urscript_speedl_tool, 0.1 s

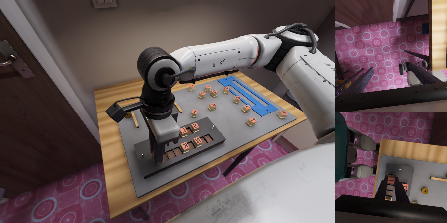R -33 376 181, -6 99 -12, -41 8 91, 23. L -418 320 34, 0 100 0, 90 0 43, 128. Base. Head -25 47. Camera 460, 0 73 68, 100 0 0

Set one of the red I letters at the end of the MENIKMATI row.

speedl(in_tool([-0.004, 0.003, 0.048, 0.00, 0.00, 0.00]), a=5) # right
rq_move(255) # right
speedl(in_tool([0.000, 0.000, 0.000, 0.00, 0.00, 0.00]), a=5) # left
rq_move(0) # left
set_base([0.000, 0.000, 0.00])
set_head([0.00, 0.00])
